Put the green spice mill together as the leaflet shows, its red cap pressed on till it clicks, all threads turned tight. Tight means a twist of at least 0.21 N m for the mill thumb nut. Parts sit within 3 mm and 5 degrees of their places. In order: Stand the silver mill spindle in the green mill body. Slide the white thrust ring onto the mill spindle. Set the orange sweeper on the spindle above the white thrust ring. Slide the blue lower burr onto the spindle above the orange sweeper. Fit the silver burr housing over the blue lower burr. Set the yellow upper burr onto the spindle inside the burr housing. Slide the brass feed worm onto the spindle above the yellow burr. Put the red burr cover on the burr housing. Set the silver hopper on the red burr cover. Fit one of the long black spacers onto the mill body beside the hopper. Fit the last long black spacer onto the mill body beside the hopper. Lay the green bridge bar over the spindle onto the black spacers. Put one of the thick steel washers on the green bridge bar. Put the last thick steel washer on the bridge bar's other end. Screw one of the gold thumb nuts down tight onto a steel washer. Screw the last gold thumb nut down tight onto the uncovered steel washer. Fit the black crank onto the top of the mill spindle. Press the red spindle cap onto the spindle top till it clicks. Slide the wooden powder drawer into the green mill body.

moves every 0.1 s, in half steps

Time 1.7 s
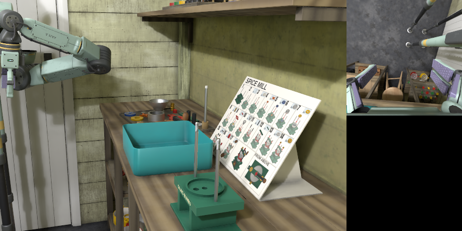C516 R355564549485599502454491588120e423541604

R473488524502484532500e507490566
R469482524503482536500e506490574
R464474521502478542500e501490581
R462466515500472548500e496488589
R463456509501468550500e492488594
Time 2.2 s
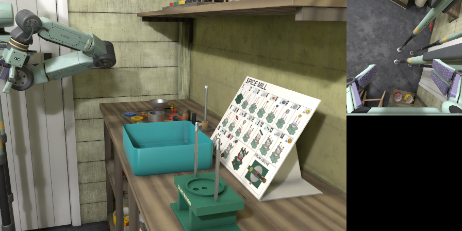C516 R346558554450587496443471577120e424537624

R466444503499464553500e485486599
R473432494498456557500e476486606
R485422482496450559500e468486609
R500414472496446561500e462488606
R521408463494442561500e452486605
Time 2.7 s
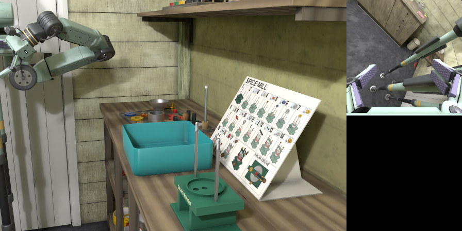C516 R342538550422552465438441552120e417533652

R546404455492436562500e443486605
R572404454492430562500e435486602
R597412459492428560500e428486596
R625420467490424558500e421486589
R651430480489420556500e414486584
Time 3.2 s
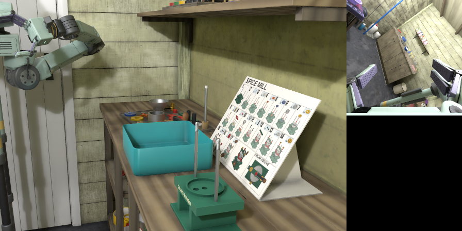C516 R367515540446509416454413520120e399528677

R665446500491420556500e411486575
R676464521493420553500e408486565
R685480544495418551500e405486559
R678498565494420547500e408486549
R667512586494422545500
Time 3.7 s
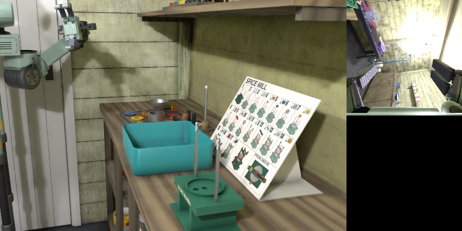C516 R412509549515494401491401505120e375523694

R653528602498426545500
R637538615498430543500
R611544618499436536500e424490518
R593550623499438534500e429494514
R570550616500446532500e436490507
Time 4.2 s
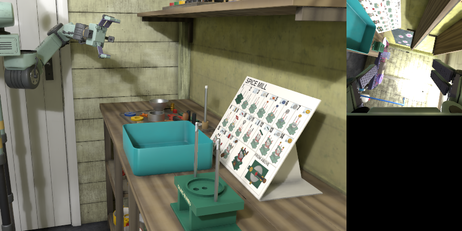C516 R443520580567507426522403511120e354520700

R552548604500454528500
R539544596500460526500
R527540581501466522500e459488497
R516530560500474516500e474496500
R510522541499482510500e482498500
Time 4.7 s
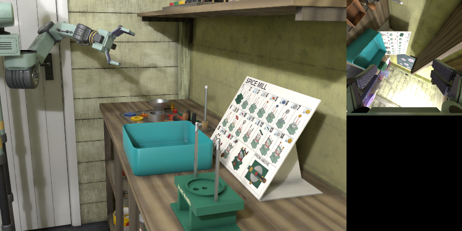C516 R451530601583522449536409521120e342519701

R505512525501490506500e488494498
R501504510
R500500502
hold
hold
R501502504497492506500e511510505
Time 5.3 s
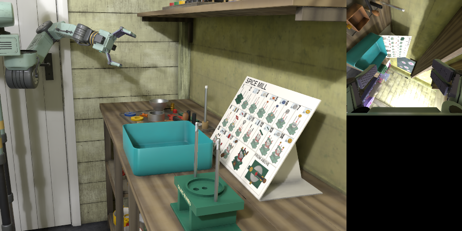C516 R452531603584524452537410521120e340518700

R499506508494484513500e523520509
R500512512490478517500e529520508
R500514514489474520500e533512504
R498514516489472522500e534506499
R498514516489472524500e538504497
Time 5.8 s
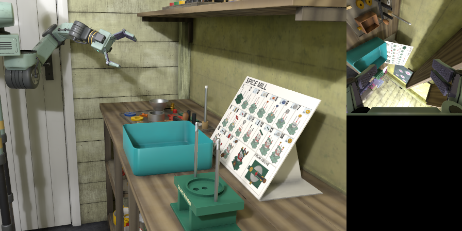C516 R452534607588534467545419537120e347522702

R498514516487472524500e540502495
R500514516487472524500e541500492
R500514516489472524500e543498490
R498514514489472524500e545502490
R498512516489472522500e547504490
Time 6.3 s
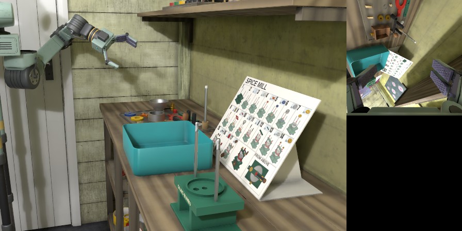C516 R451537611585550484549435558120e358523700

R498514516489472522500e547504488
R498514516489472524500e548504485
R498514514489472524500e550508485
R498512514489472524500e548510485
R498514514489472524500e546508484
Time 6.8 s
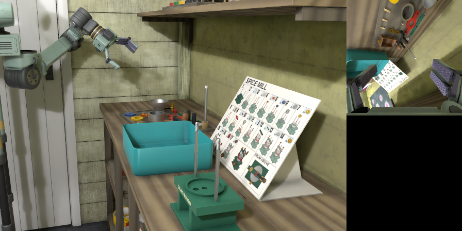C516 R451541615575566498544452576120e371525697

R498514514489474522500e532498484
R498514516489472522500
R498514516489472524500
R498514514489472524500
R498514514489472524500
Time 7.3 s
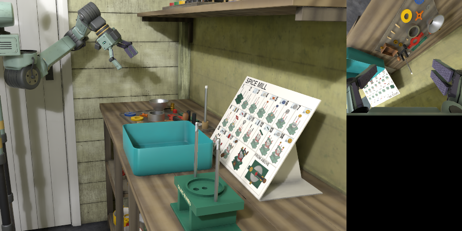C516 R450545619559581507531469590120e377523693

R496514515487472524500
R496512517487472522500
R496514515489474522500
R498514514489472524500
R498514514489472524500e509492489
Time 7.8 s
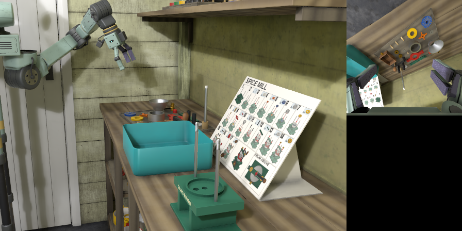C516 R449548623538592510512484598120e380521690

R498512514489472522500e507494491
R496512515489474522500e509498493
R496512515487474522500
R496514515487472524500
R498512514489472524500
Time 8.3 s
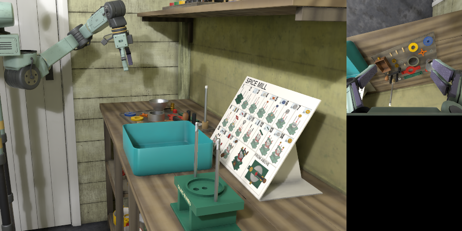C516 R448552627515599506489496599120e383521688

R498512512489474522500
R497510510490478517500
R497510510492482515500
hold
hold
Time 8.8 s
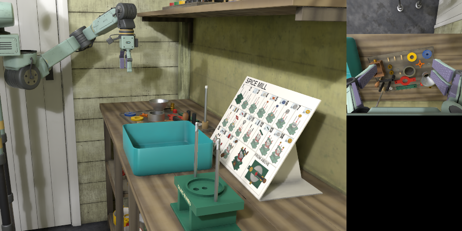C516 R448554630500600500471500596120e385523688

hold
hold
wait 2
R498500502
B500499500
R496500503 B501498500
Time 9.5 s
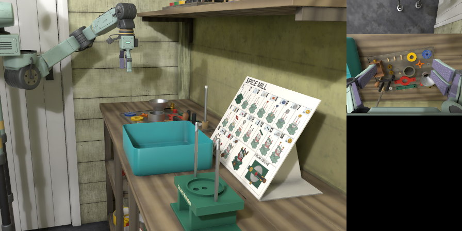C516 R448554630500600500472500596120e385523688

R496500503 B501498500
R497500504 B501497499
R495500507500498500500 B501497499
R493500505 B502496499
R493500507 B502496500
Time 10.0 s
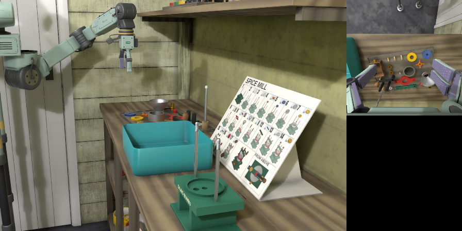C516 R448554630500600500471500596120e385523687

R493500509 B502496500
R491500509e489496506 B502495499
R491500511e487496506 B502494499
R491500509 B503494499
R489500512 B503493499
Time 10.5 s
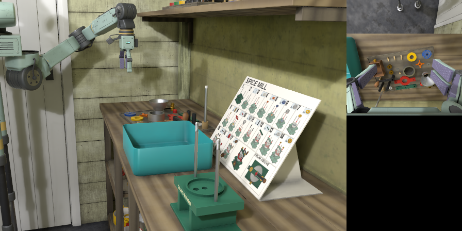C516 R448554630500600500471500596120e384523687

R488500514 B503493499
R488500514 B503493499
R486500514 B504492499
R486500516 B504491499
R486500516 B504491498
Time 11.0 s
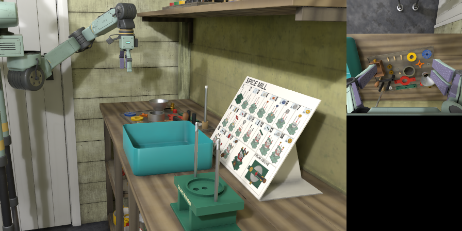C516 R448554630500600500471500596120e384524686

R484500516500498502500 B504491498
R482500519 B504491498
R484500518 B504490499
R484500518 B504489499
R483500521e475500511 B505489499
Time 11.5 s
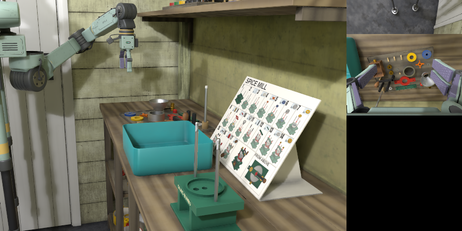C516 R448554630500600500471500596120e384526685

R481500521 B505488498
R481500521 B505488498
R479500521500498500500 B505488498
R479500523 B506488498
R479500525 B506487498
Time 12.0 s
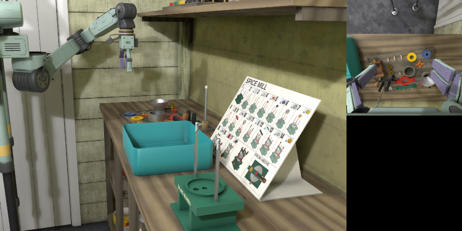C516 R448554630500600500471500596120e383527683

R479500523 B506487498
R477500523 B505486498
R477500525 B506486498
R477500525 B506486498
R477500525 B506486497
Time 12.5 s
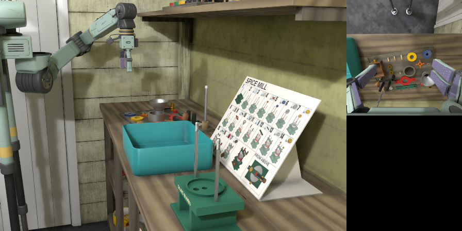C516 R448554630500600500472500596120e383530681

R475500528500498500500e467504510 B506485497
R473500528e465504511 B507485498
R475500526e467508510 B507485498
R475502528e471510508 B506485498
R473500528 B506484498
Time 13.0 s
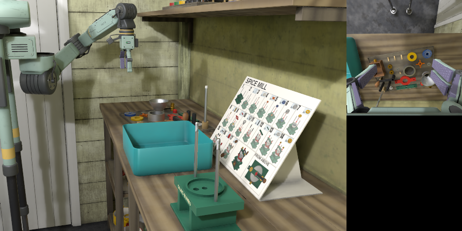C516 R448554630500600500472500596120e381532677

R473498528500498502500 B507484498
R476500530 B507484497
R476502530 B507484497
R472500530e463508507 B507484497
R472498530e458500504 B507484498
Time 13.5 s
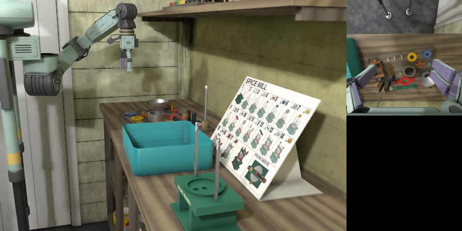C516 R448554630499600500472500596120e380535672

R474500530500498500500e458498502 B507484498
R474500530e458500502 B507483498
R473500528e460498499 B507483497
R472500530e458500500 B507483497
R472500530e457500498 B507483497
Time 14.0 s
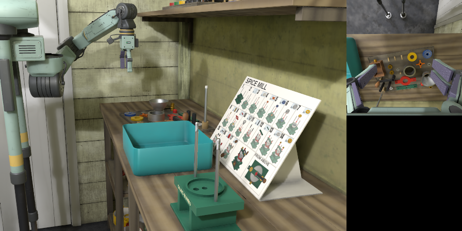C516 R448554630500600500472500596120e376535665

R472500530500498500500e457502498 B508483498
R472500530e459500495 B508483498
R472500532e457500496 B507484497
R472500530e461496493 B507483497
R474500530e463498493 B507483497
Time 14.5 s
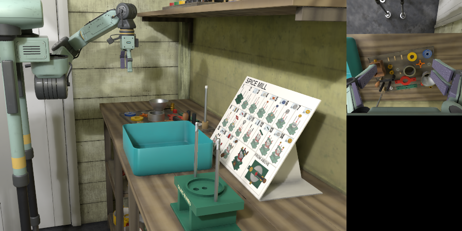C516 R448554630500600499472501596120e373535656

R474500530502498500500e463500493 B507483498
R474500530e465500493 B507484498
R470498530e462498491 B507484498
R474500530e464498491 B507484497
R474500530500498502500e466498490 B507484497
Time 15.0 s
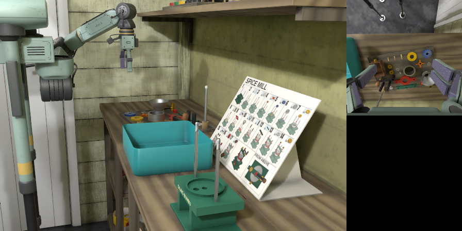C516 R448554630500600500472500596120e370535647

R473500528e466500490 B507484497
R473500528e468496488 B507484498
R474500530e466498488 B507484498
R475500528500498500500e468498488 B507484498
R475500528e472500490 B507484497
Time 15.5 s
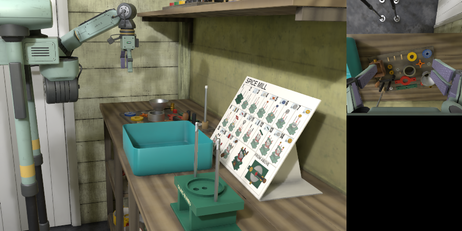C516 R448554630500600500472500596120e369535637

R475500528e470498488 B506485497
R475500528e472498488 B506485498
R475500528e474500489 B506485498
R475500526e476500489 B506486498
R477500525500498500500e476500489 B507486497
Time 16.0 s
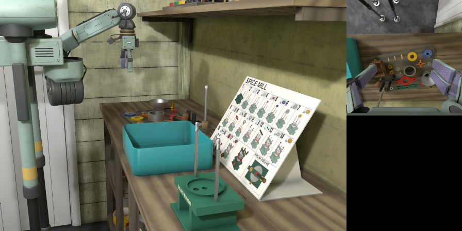C516 R449554630500600500472500596120e369535628

R477500525e478498489 B506486498
R479500525e481498491 B506486498
R477500523e483498490 B506486498
R479500523e483500490 B506487498
R479500525e483500490 B505487498
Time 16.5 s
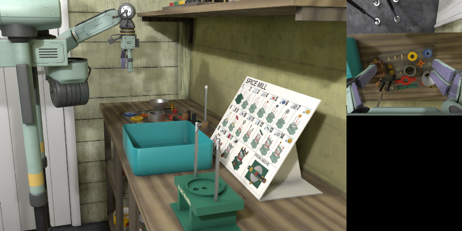C516 R449554630500600499472500596120e370535619

R479498523e487498492 B505488498
R479500521e487498492 B505488498
R481502521500498500500e487498492 B505489498
R483500521e487498492 B505489498
R482498519e489496491 B505489499
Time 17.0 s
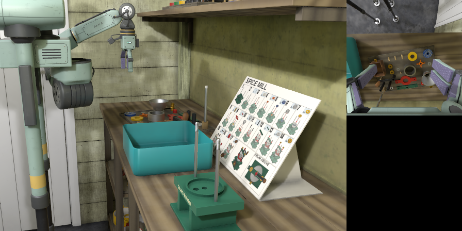C516 R449554630500600499472501596120e371534612

R484500518 B505489499
R484500518 B504490499
R484500518e489500493 B504491498
R484500516e489496491 B504491498
R486500516502498500500e491496493 B504491498
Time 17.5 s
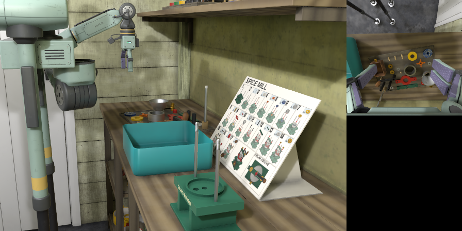C516 R449554630500600499473501596120e373534606

R488500514e493500495 B503492499
R486500514e496500497 B503492499
R488500514e496498497 B503493499
R489500512 B503493499
R489502512 B503494499
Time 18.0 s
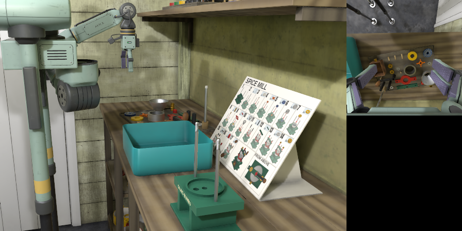C516 R449554630500600500473500596120e374534601

R489502512 B503494499
R491500509 B502495499
R493500509 B502495499
R493498509e497492494 B502495500
R495500507 B502496500
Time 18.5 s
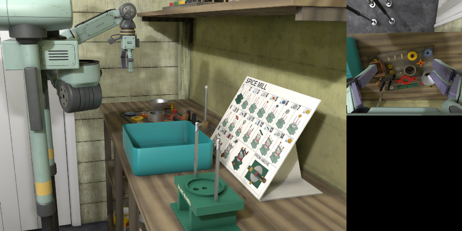C516 R449554630500600500473500596120e375534598

R495500505 B501497500
R495500505 B501497499
R495500505500498500500
B501498500
R498500502
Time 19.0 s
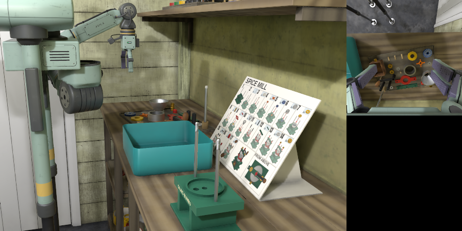C516 R449554630500600500472500596120e376534597

hold
hold
hold
R516506496502500498460e499486494
R537514491501502494460e501474490
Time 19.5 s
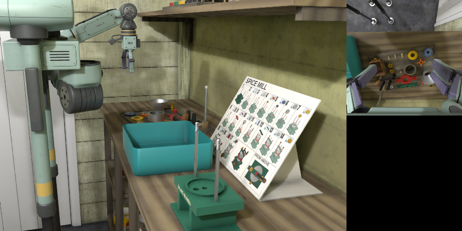C516 R451555629501600501472500596119e376533596

R562524484503502490460e507464489
R584532477504502485460e514482502
R596536475506502483460e524502517
R603540474506502481460e532516528
R601540474506502481460e535526532
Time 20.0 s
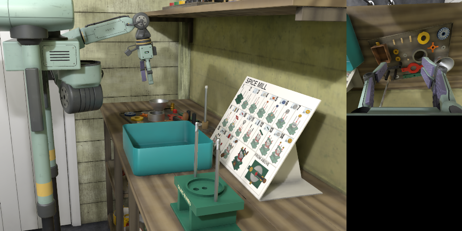C516 R474564623514599504474499597078e381530598

R603540472503504479460e542540539
R601538472504504481460
R603540474506502481500
R601540474506502481500
R599538472504504481500e548526526
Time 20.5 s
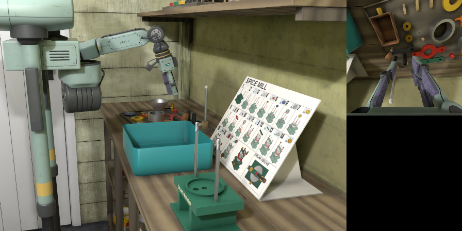C516 R501575616530595507477500597033e394538607

R596536475504504481500e549520522
R586532478504502483500e545518518
R566526483504500485500e536516513
R545520488503500490500
R524516495
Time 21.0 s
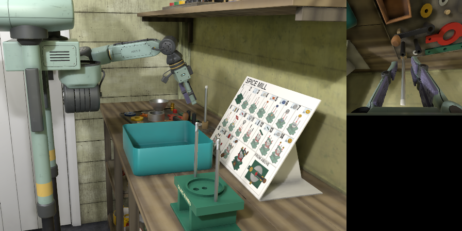C516 R519582611541591509478500598034e404542612

R510514497
R502508500
R500504500
hold
hold
R500500500
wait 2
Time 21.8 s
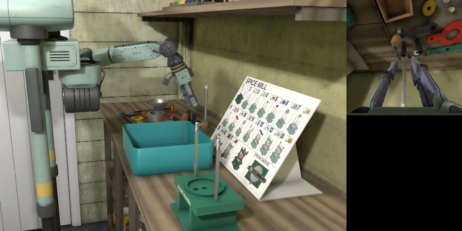C516 R519584611541591509478500598034e405544612

R517506504
R533510508
R548516510
R548518512502500500500e545502508
R544514510e537498505
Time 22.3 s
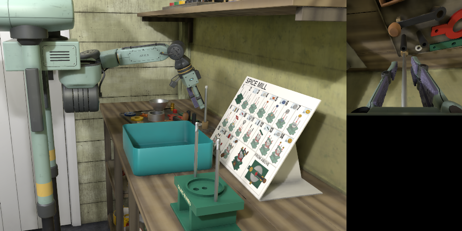C516 R528586613541591509478500598034e414545614

R538512509e533500504
R527508504
R517506504
R508502503
R504500501
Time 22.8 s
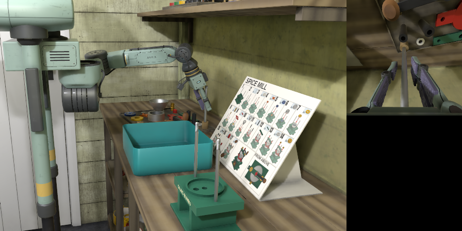C516 R534589615541591510478500598034e420545614

R502500500
hold
R500500500500500500467
hold
hold
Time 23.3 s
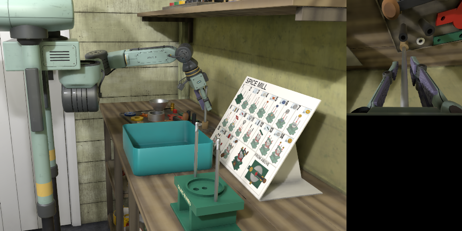C516 R534589615541591510478500598026e420545614

hold
hold
hold
hold
hold
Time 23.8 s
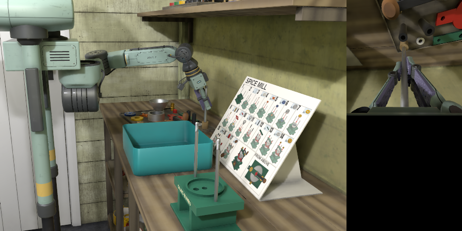C516 R534588615541591510478499598011e420545614

hold
hold
hold
hold
R500482498
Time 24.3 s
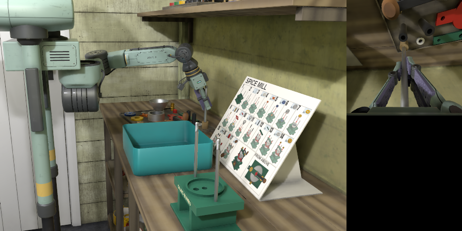C516 R534588615541591510478499598011e420545614

R500462498
R497444494e499472494
R490436485e495466493
R473446461e479474493
R455460439e462476491
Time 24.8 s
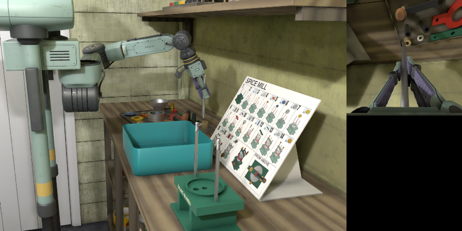C516 R531575609541591510478499598011e418539613

R443472423500502500500e452478488
R438472414e450476487
R437472410498502500500e454478486
R437472408e459476483
R439472409e466478484
